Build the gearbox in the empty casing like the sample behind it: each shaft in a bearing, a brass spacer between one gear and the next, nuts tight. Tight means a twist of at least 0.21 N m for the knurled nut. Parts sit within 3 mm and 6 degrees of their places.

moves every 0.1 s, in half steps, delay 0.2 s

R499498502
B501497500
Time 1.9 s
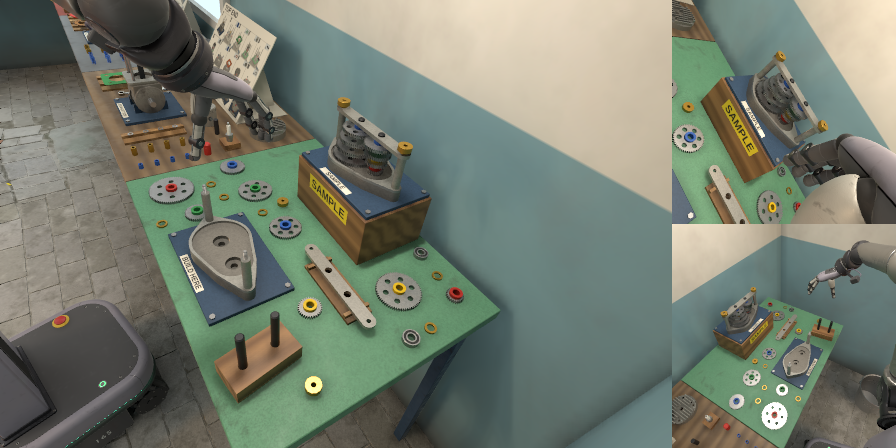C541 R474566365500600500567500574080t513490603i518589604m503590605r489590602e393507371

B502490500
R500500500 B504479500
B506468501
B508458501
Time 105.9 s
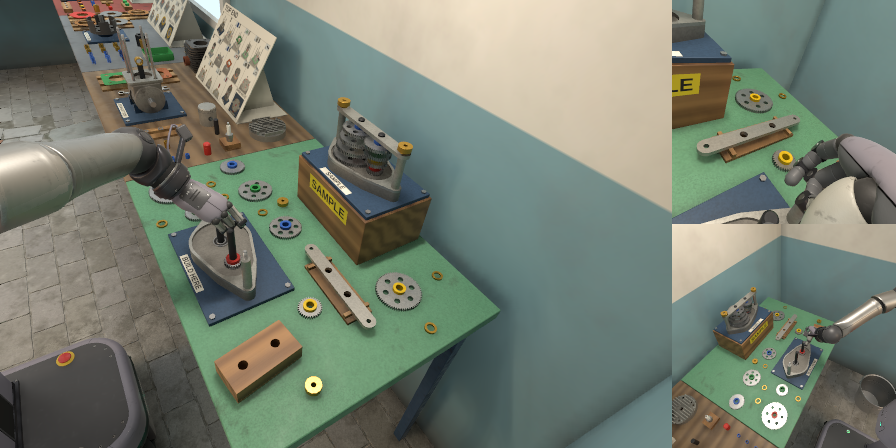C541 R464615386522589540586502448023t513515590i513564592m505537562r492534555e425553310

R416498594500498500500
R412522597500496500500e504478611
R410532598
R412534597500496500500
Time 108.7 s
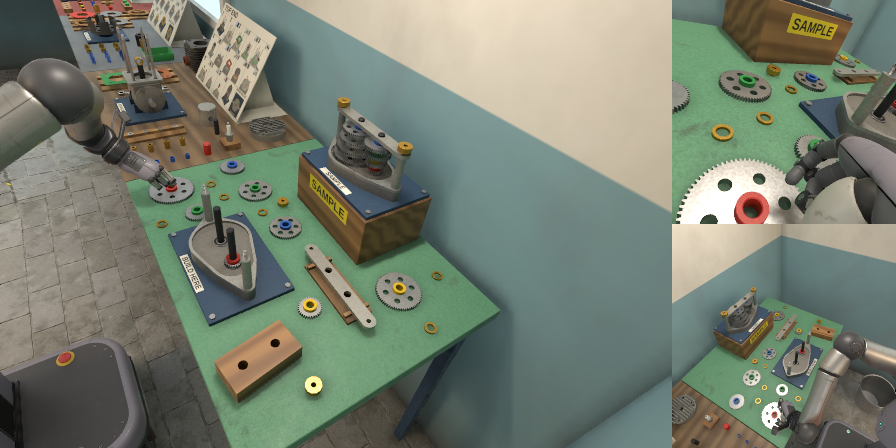C541 R411648446518589541590502456023t514515590i513564592m505537563r492534556e409565386

R510540518e511550509
R505536511e507542508
R501528504501500498500e506532505
R498518501e505524503
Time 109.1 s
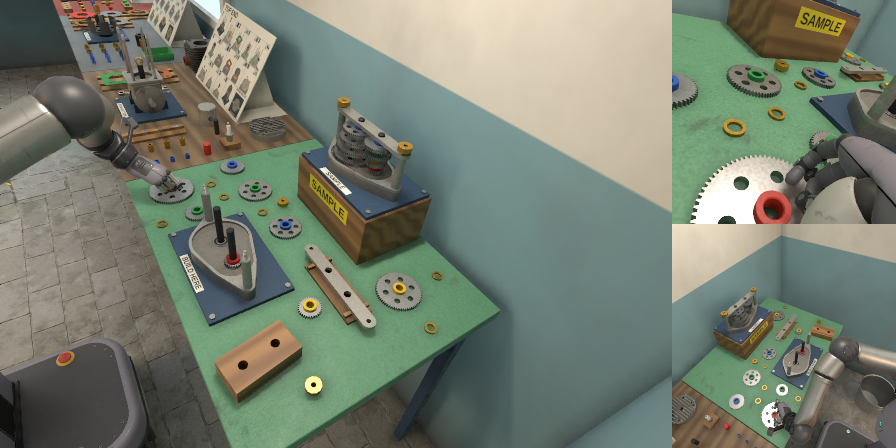C541 R413655449519589541590502455023t514515590i513564592m505537563r492534556e410573387

hold
hold
hold
Rt500503501i500496501
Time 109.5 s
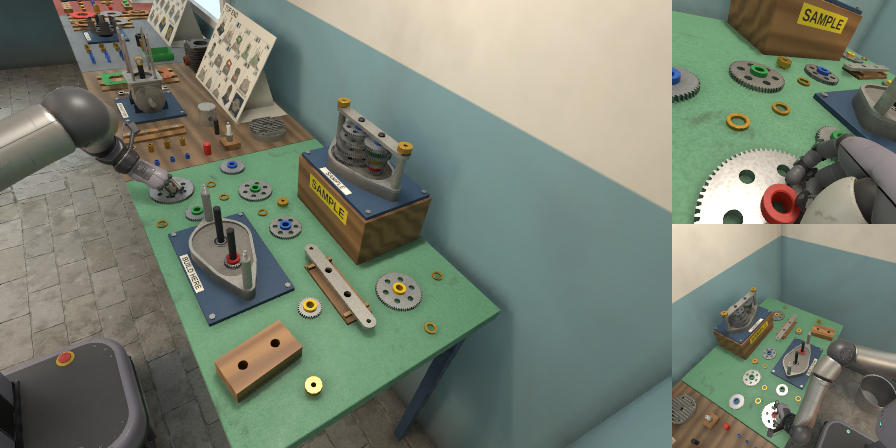C541 R413656449520589542590500455023t514515590i514564591m505537563r492534556e411576388

Rt500504501
Ri500496501
Ri500496501
Rt499503500i500496501
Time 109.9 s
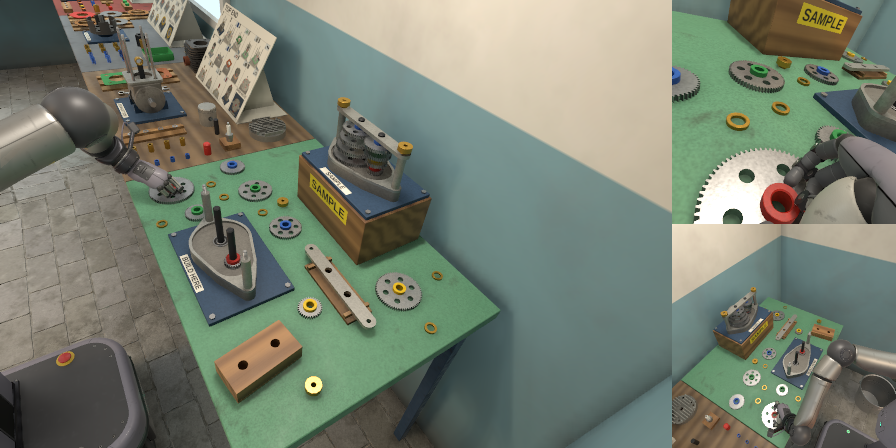C541 R413656449520589542590501455019t515517590i514560591m505537563r492534556e411576388

Rt499503500i500496501
Rt499503500i499501500
Rt500503500
Rt500504500
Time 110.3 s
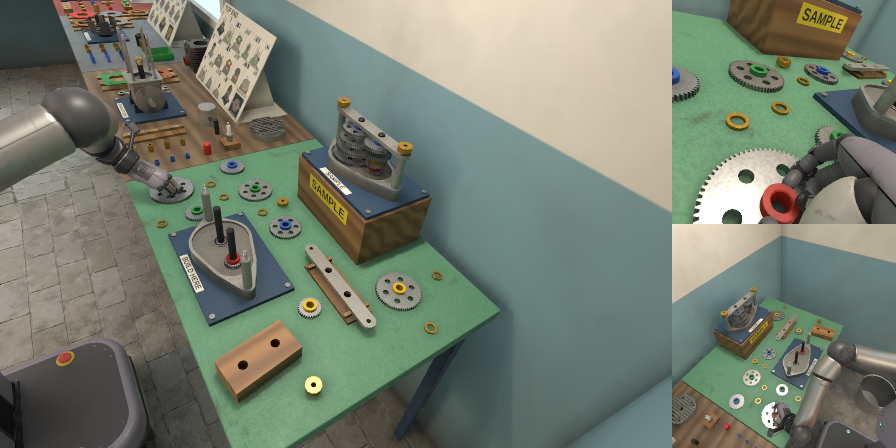C541 R413656449520589542589501455015t515519590i514558591m505537563r492534556e411576388

hold
Rt499500501i500500501
Rt500504499i501495499m500500499r500500499
R500504500t500510496i502489496m500500497r500500497
